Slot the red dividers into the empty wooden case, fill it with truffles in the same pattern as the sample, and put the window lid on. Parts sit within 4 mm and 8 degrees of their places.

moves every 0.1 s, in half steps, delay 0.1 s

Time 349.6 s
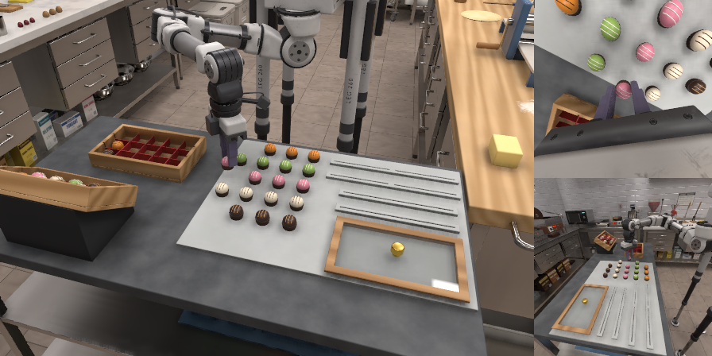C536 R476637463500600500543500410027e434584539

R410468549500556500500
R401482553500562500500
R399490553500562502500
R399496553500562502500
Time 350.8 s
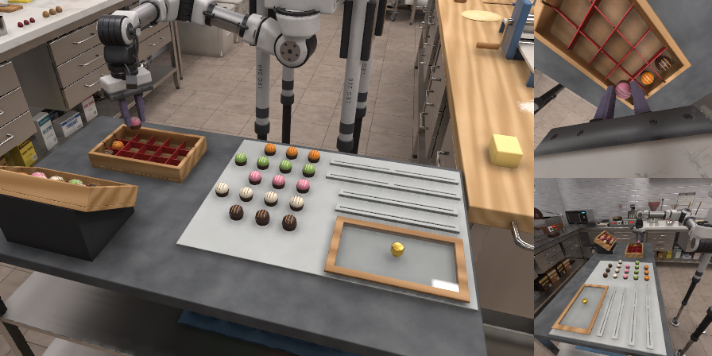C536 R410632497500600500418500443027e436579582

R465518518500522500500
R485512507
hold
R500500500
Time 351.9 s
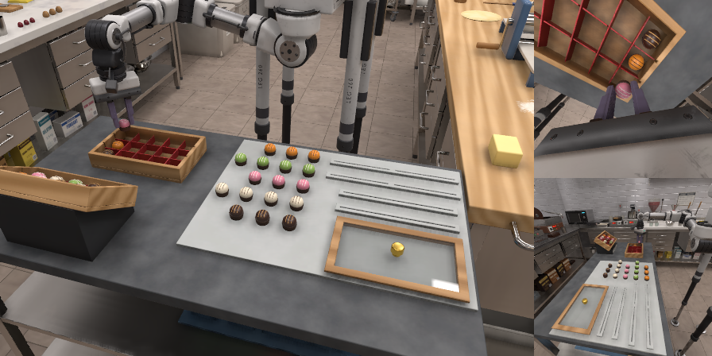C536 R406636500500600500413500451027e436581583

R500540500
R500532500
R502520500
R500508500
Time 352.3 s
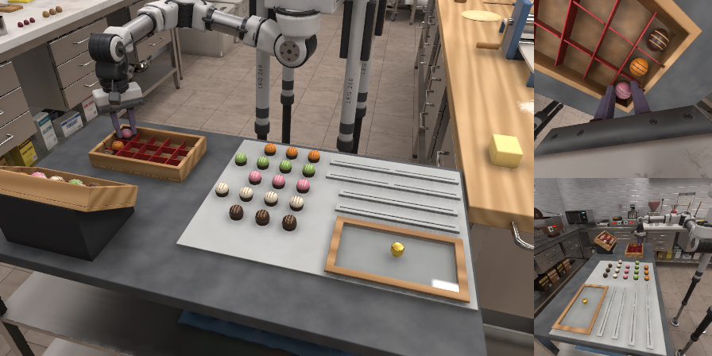C536 R406643499500600500413500451027e435584584

R500502500500500502510
R500500500500500502504
hold
hold
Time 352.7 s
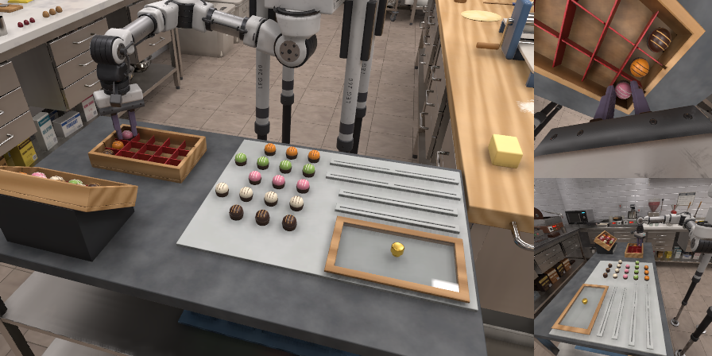C536 R406644499499600500413499451034e435584584

hold
hold
R500500500500500500492
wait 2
R500500500500500500503
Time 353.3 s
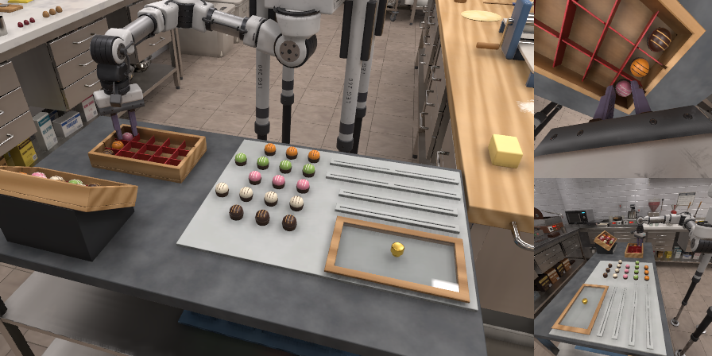C536 R406644499500600500413499451029e435584584

hold
hold
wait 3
R501492496
R503482495
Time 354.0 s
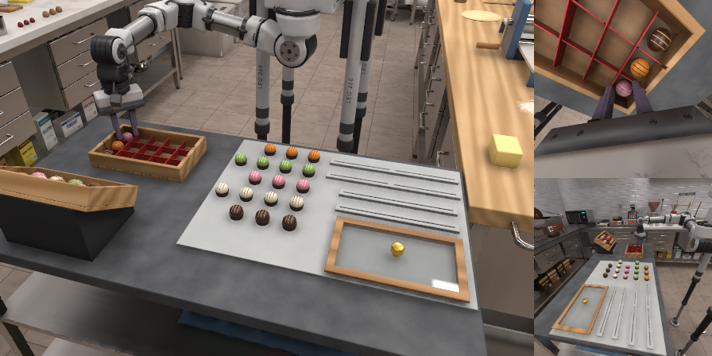C536 R406644499500600500413500451032e435584583

R502474498
R506468499
R538464494500494498500
R575466489500486498509
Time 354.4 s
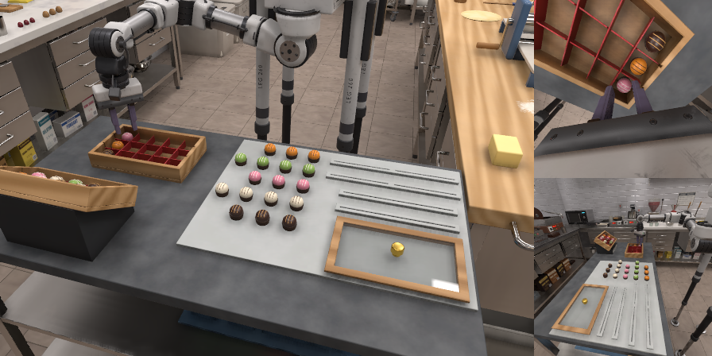C536 R407639499499600500413499451032e435582583

R606476487502478500500
R624488485502472500500
R630496485500468500500
R632498485500468498500
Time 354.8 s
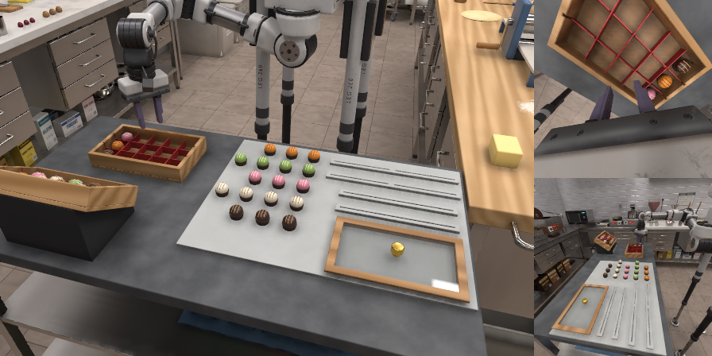C536 R431633495499600500423500436041e437577584

R631498483500468498500e498484474
R631500481500468498500
R631502483500468498500
R633502483502468498500
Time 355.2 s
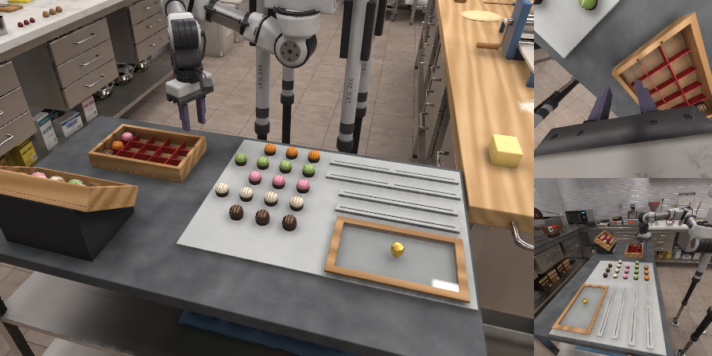C536 R460633492499600500441500419041e436574576

R633504481500468498500
R631508483500468498500
R622514485500470498500e492520397
R604520487500474500500e494530397
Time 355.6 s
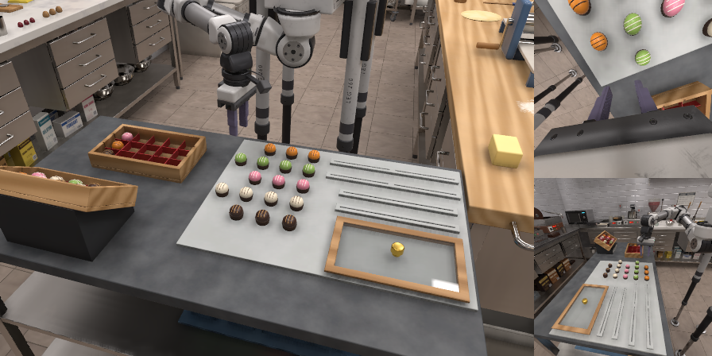C536 R485634489500600500459500409041e435571563

R569524489500482498500
R536524494500490498500
R514514499
hold
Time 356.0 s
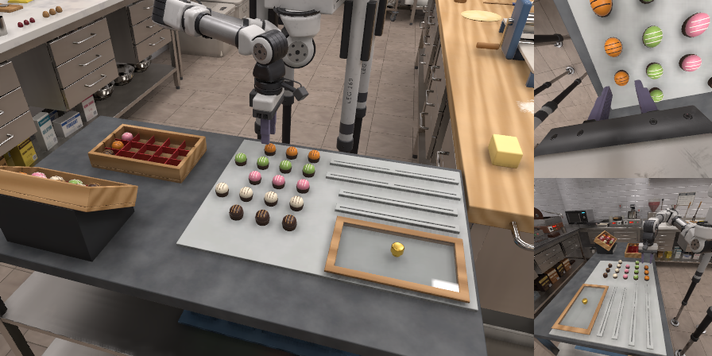C536 R501639487500600500473500404041e435576546

hold
hold
hold
R500514500500500500495
R500526500
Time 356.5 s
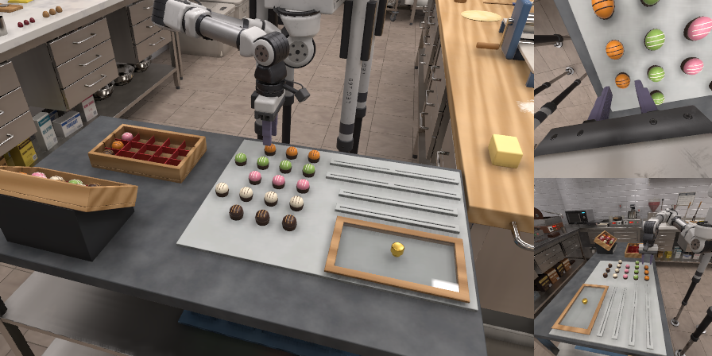C536 R501639487500600500473500404041e435576546

R500530500
R500526500
R500516500
hold
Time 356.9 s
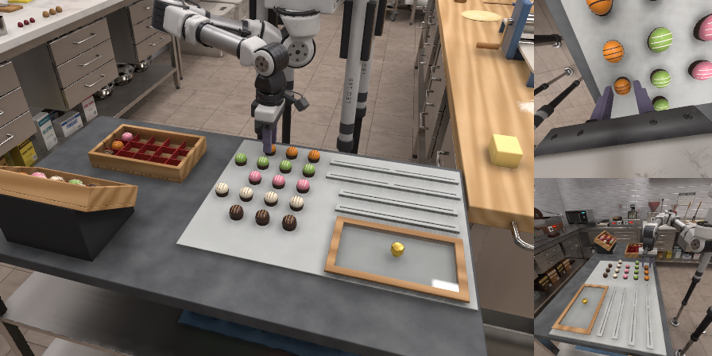C536 R501645487500600500473500404036e434578545

hold
R500500500500500500490
hold
R500500500500500500495
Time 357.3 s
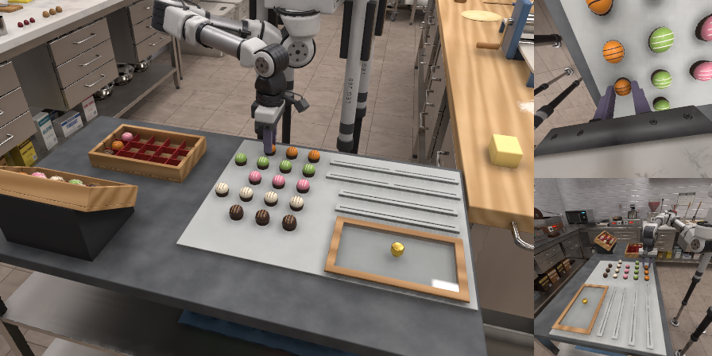C536 R501646487500600500473500404028e434578545

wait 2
R500484500
R496464499500502500500
R470446496500512500500
R439438491500524500500
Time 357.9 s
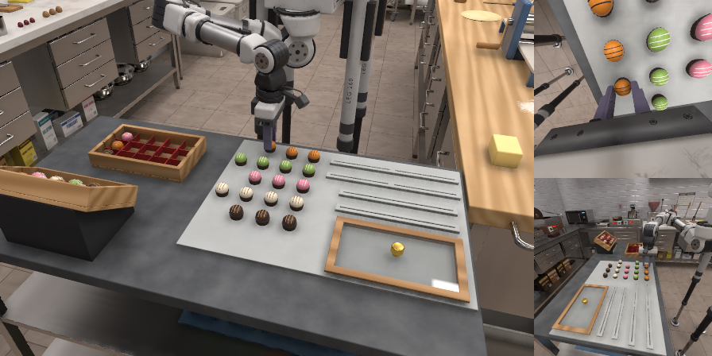C536 R501642487500600500472500404028e434577546

R405448488502542500500
R384468487502556500500
R376484485500562502500
R374492485498564502500
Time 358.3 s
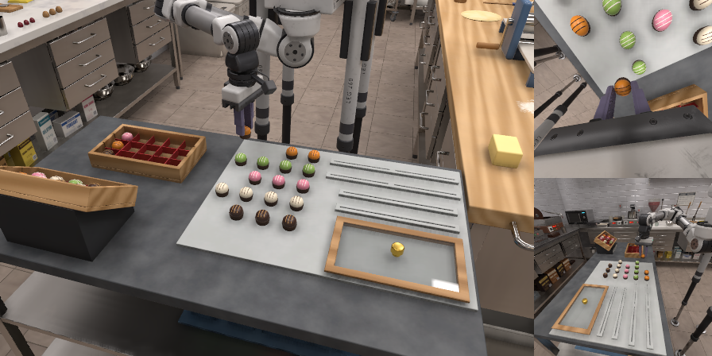C536 R482631485501600501445501416028e434574560

R374498485498564502500
R374500485500564502500
R373500483500564502500
R373502483500564502500
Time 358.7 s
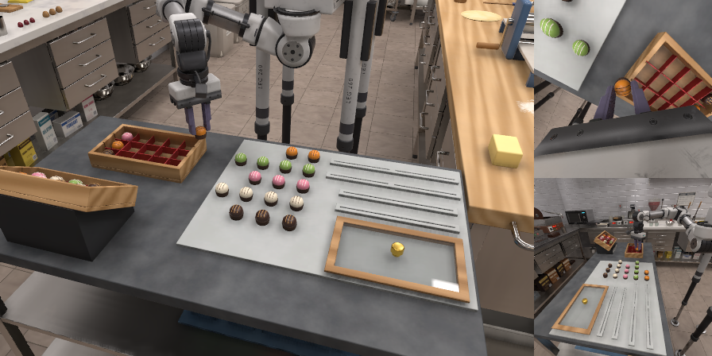C536 R451630481501600500410501457028e435573568

R373504483501564504500
R375506483499562504500
R382510483498560502500
R395514487500554502500
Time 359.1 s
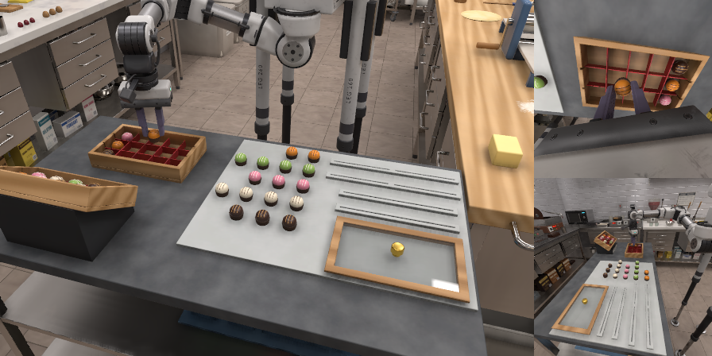C536 R424631477501600500400501503028e434574565

R426518490501536504500
R459520493499520504500
R483514496
R496506499500502500500
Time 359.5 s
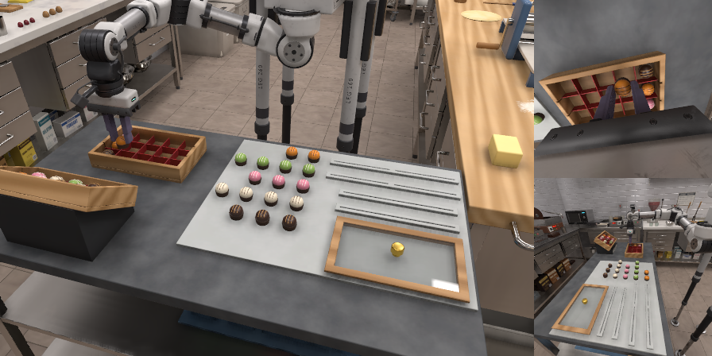C536 R410634476500600500404500527028e434576561

hold
R502500498
hold
hold
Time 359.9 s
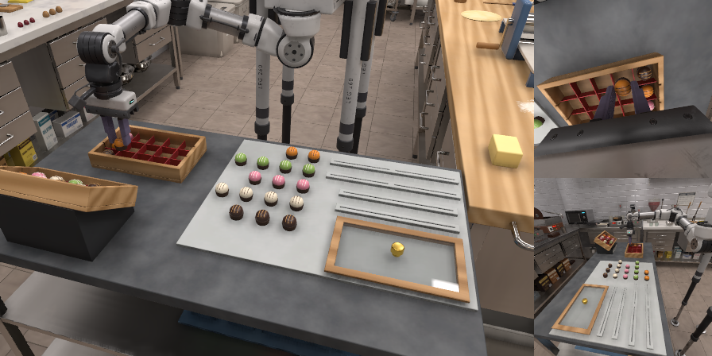C536 R410635476500600500404500528028e434576561

hold
R500508500
R500520500
R500534500
R500540500
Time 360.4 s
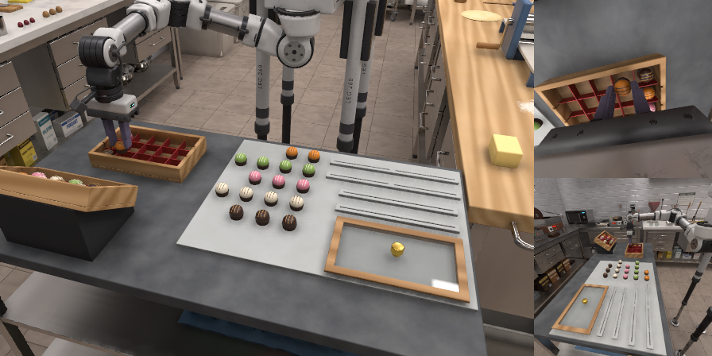C536 R410639476500600500404500528028e433578561

R500532500
R500520500
R500508500
R500502500500500500510
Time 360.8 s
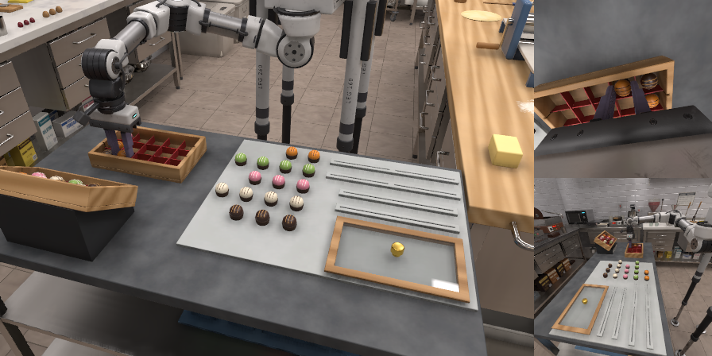C536 R410644475500600500404500528028e433580561

R500500500500500500504
hold
hold
hold
hold
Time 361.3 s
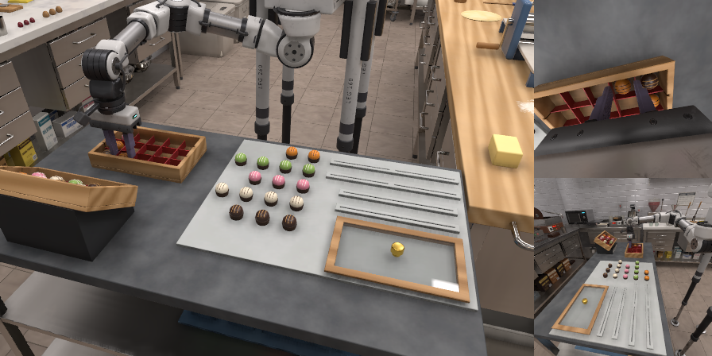C536 R410644475500600500404500528038e432580561

hold
hold
hold
hold
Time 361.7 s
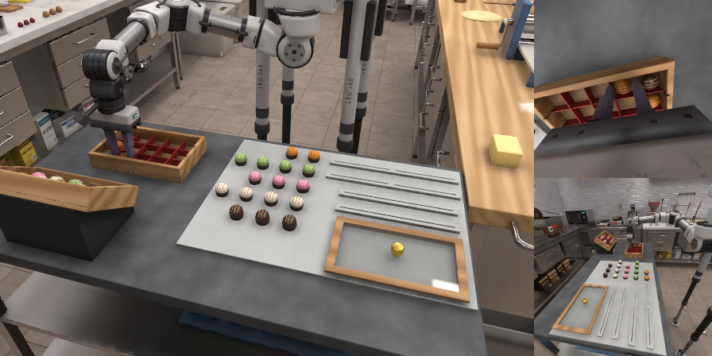C536 R410644475500600500404500528032e432580561

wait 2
R500486500
R506470499500496500500
R533458493500486500500
R564456484500472500509
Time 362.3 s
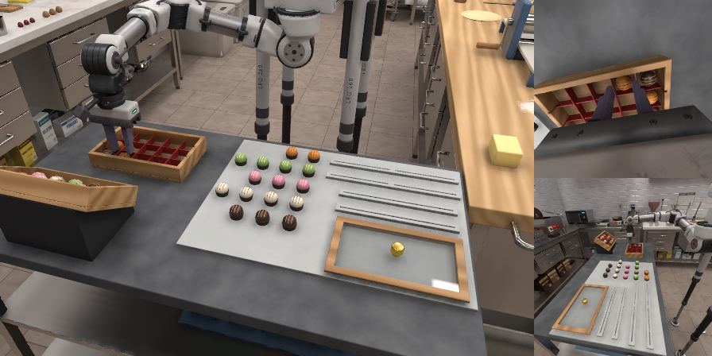C536 R413638475500600500403500523032e433577561

R591466478500454500500
R605482475500444500500
R611492473502440498500
R613496473502438498500
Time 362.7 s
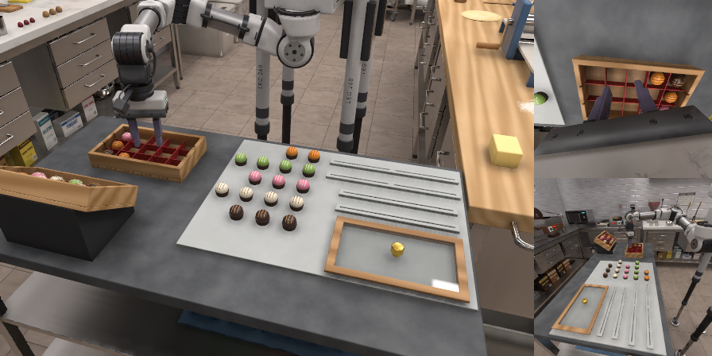C536 R431633470499600500401499490041e434574560

R613500473500438498500
R611500473500438498500
R611502473502438498500
R613502473502438498500
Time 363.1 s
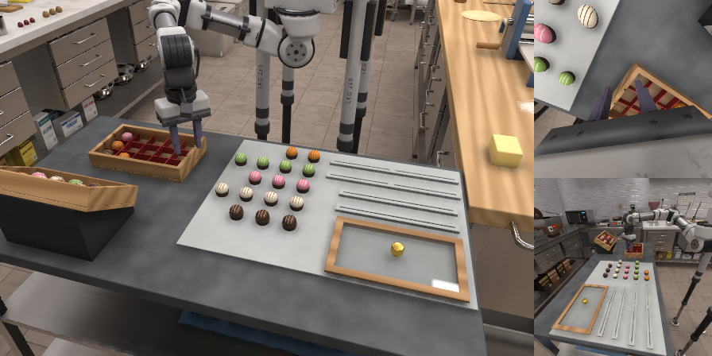C536 R456633464500600500416500445041e434574552

R613504473500438498500
R611508473500440500500
R605514475500442500500
R593520477500448498500
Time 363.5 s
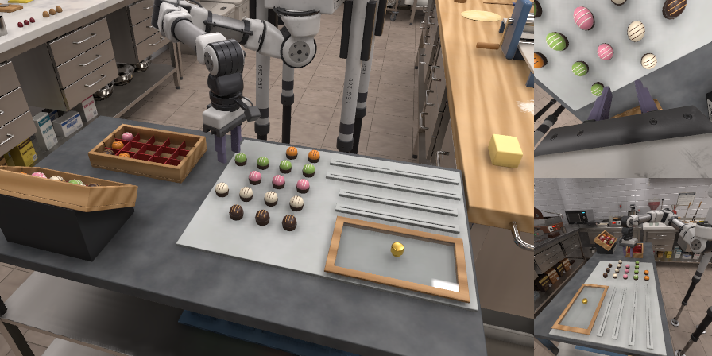C536 R483635458499600500455500411041e437576534

R562524486500464498500
R533524493500480500500
R514514497500492500500
hold
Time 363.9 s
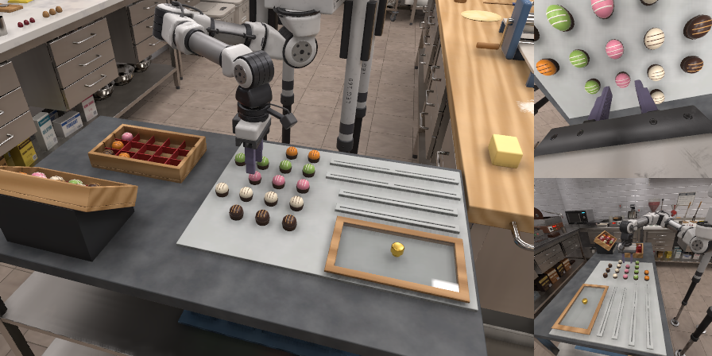C536 R492639456499600500473500404041e439578527

R500500500
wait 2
R498512500500500500495
R498524500
R498530500
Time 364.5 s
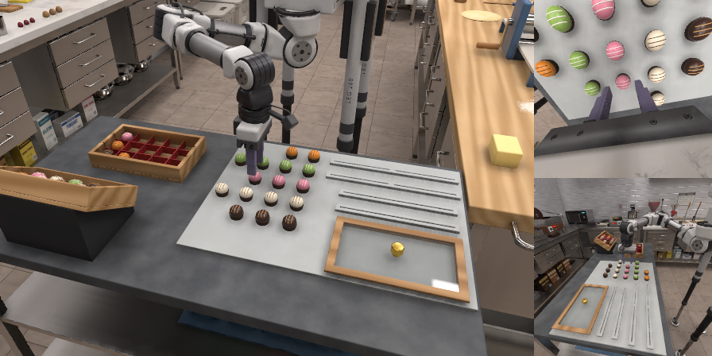C536 R492640456500600500473500404041e439579527

R500528500
R500516500
hold
hold
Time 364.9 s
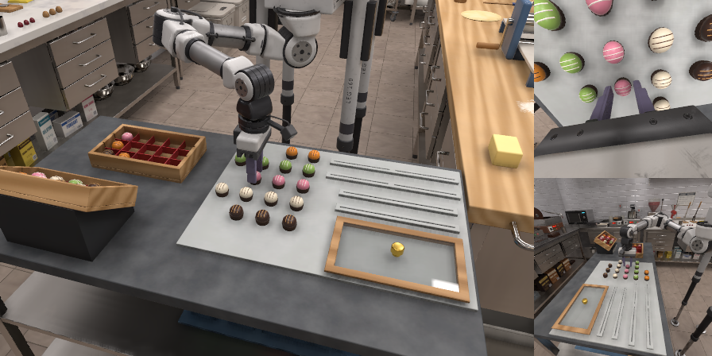C536 R492645456500600500473500404036e439582526

R500500500500500500490
hold
hold
hold
R500500500500500500495
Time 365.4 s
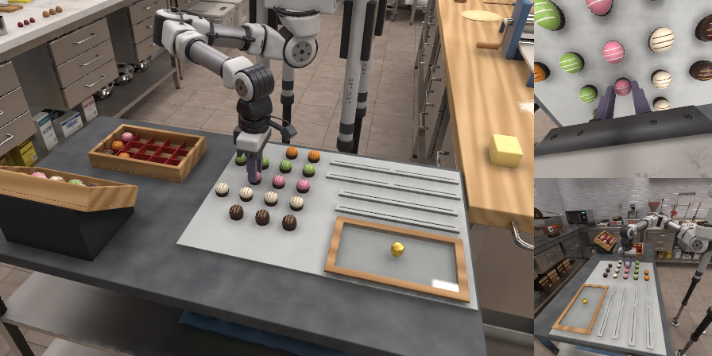C536 R492645456500600500473500404028e439582526

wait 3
R500484500
R496466501500502500500
R474448510500510500500
R446438522500524500500
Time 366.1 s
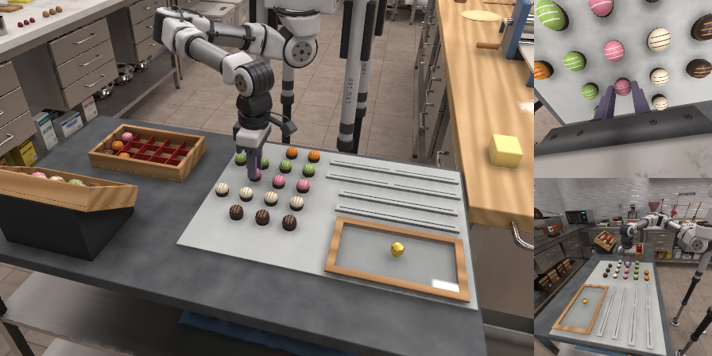C536 R491640456500600500471500404028e438578529

R419448532500542500500
R402468538500556500500
R394482540500562500500
R390490541500562500500
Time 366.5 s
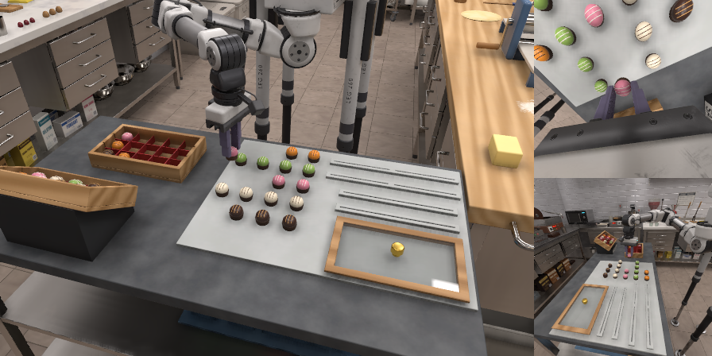C536 R476631462500600500445500416028e436575542

R390496541500562500500
R393500542500562502500
R393500542500562502500
R393500542500562502500
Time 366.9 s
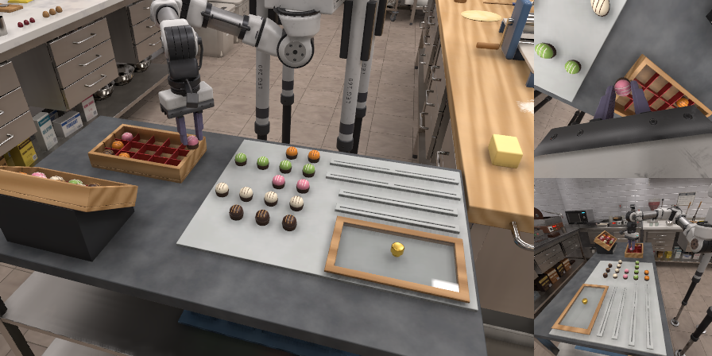C536 R452630471500600500413500451028e435573559

R392502540500562502500
R392504540500562502500
R396510539500560500500
R408514537500554500500
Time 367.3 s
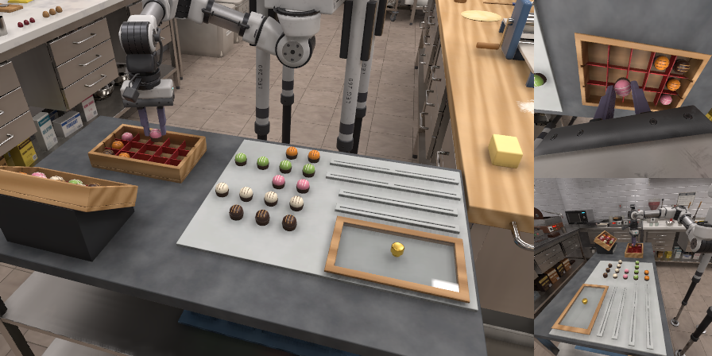C536 R428631480500600500400500496028e435573569

R436516526500538502500
R462518515500520502500
R484512503500508502500
R496504501
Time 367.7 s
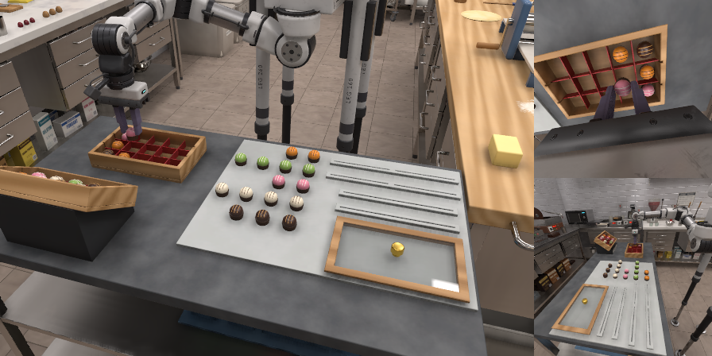C536 R413634486500600500403500526028e435574572

hold
hold
hold
R500510500
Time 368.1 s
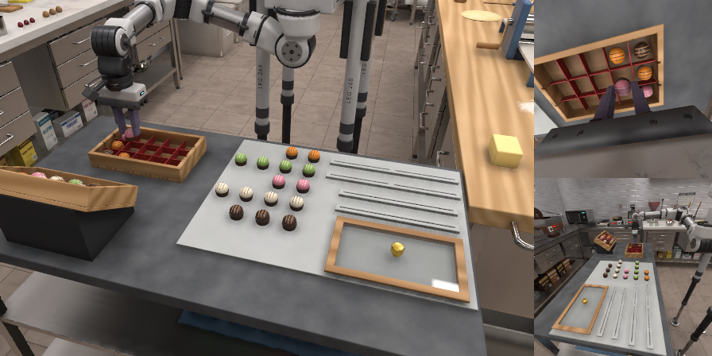C536 R413635487500600500404500527028e435574572

R500520500
R500534500
R500540500
R500534500
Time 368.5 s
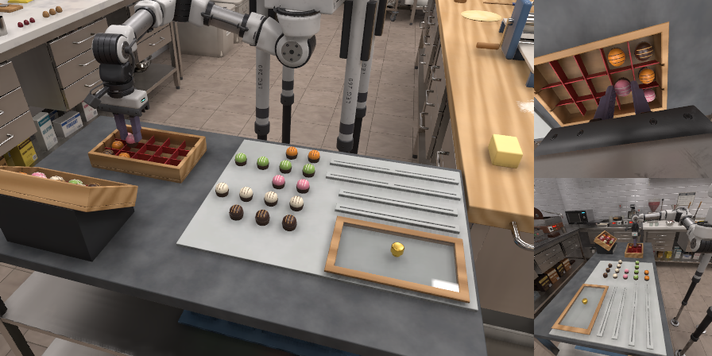C536 R413640487500600500404500527028e435576573

R500520502
R500508500
R500502500500500500510
R500500500500500500504
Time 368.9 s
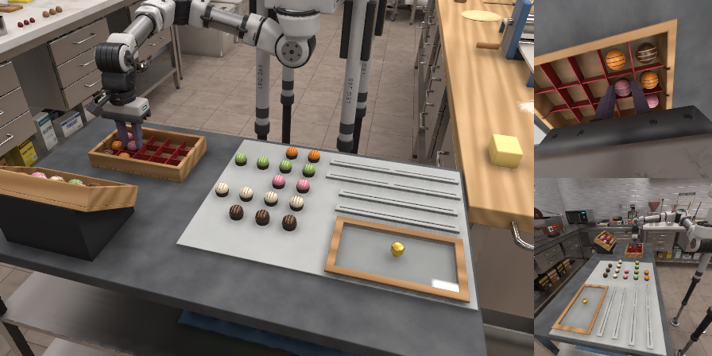C536 R413644487500600500404500527028e434579573

hold
hold
hold
hold
